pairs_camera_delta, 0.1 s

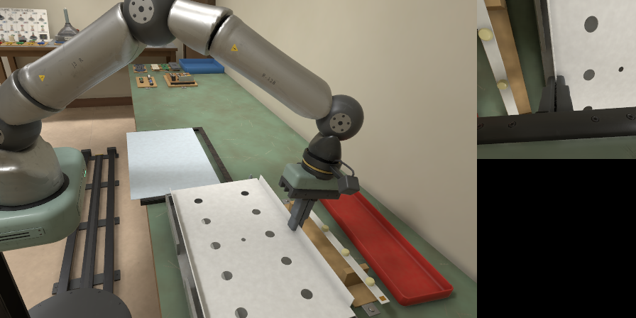R 114 127 606, -25 88 41, -91 -7 -41, 1. Base. Camera 461, 6 -87 -48

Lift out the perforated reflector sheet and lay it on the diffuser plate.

position x=-6 y=-7 z=+11 rotation rx=+0.0 ry=-0.1 rz=+0.1 grip=-1
